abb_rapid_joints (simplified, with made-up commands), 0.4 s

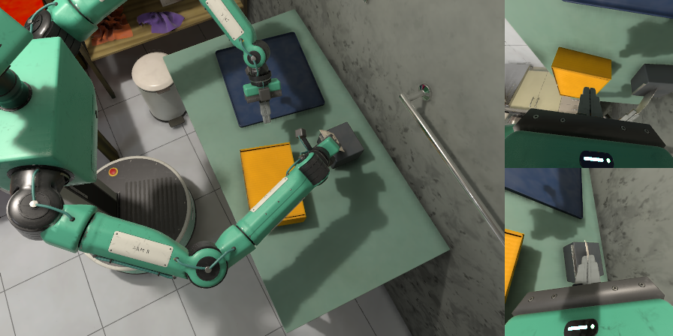R joints 69 24 -67 65 -92 45 -92, 828 -58 159, 45 65 -61, 67 21 71, 0. L joints 111 26 -134 91 -24 29 113, 651 45 159, 7 -64 -77, 99 11 1, 0. Torso joints 616. Base. Camera 530 -508 1187, 5 35 -93, 99 -14 0
T_ROB_R: MoveAbsJ [69.4,24.4,-67.5,65.3,-91.7,45.0,-91.7], v10, fine, tool0;
T_ROB_R: g_MoveTo 0.4;
T_ROB_L: MoveAbsJ [111.1,25.8,-134.0,90.8,-23.6,29.4,112.8], v10, fine, tool0;
T_ROB_L: g_MoveTo 0.1;
Set_torso [615.6];
Set_base [0.0,0.0,0.0];

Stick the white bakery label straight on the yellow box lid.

T_ROB_R: MoveAbsJ [67.1,36.8,-70.3,88.0,-106.0,40.5,-69.0], v300, fine, tool0;
T_ROB_R: g_MoveTo 3.7;
T_ROB_L: g_MoveTo 5.0;
